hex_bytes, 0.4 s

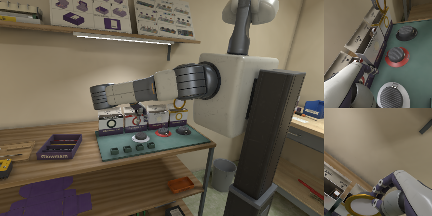R 152 302 1271, -12 97 21, -46 -24 86, 0, tips 15 41 124, 26 52 125, 7 54 125, -10 43 56, -22 41 51. L -93 445 1071, 11 98 -18, -35 -13 -93, 96, tips 15 8 124, 24 -103 125, 6 -102 125, -10 -40 66, -22 -39 59. Camera 564, 2 31 95, 100 -7 0

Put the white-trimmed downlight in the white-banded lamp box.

7DD8D986F8087EF86BFFF80C8027FF8037F17F67FF7F17F280080080080080080076082A93D91D652941000800800800800800800800800800800800800800800800
